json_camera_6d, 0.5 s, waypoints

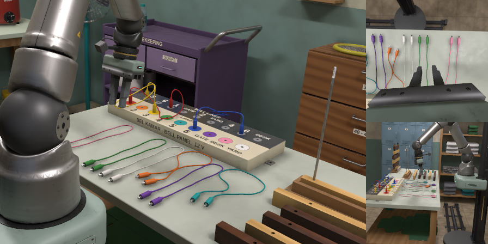R -180 -56 1226, -18 96 19, -81 -26 52, 25. Camera 573, 6 -93 -37
{"arm": {"position": [-0.180, -0.056, 1.226], "rotation": [-0.553, 0.060, -0.831, -0.813, -0.259, 0.522], "gripper": 0.025}}

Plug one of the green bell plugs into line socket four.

{"arm": {"position": [-0.207, 0.015, 1.174], "rotation": [-0.495, -0.321, -0.808, -0.768, -0.274, 0.579], "gripper": 0.025}}
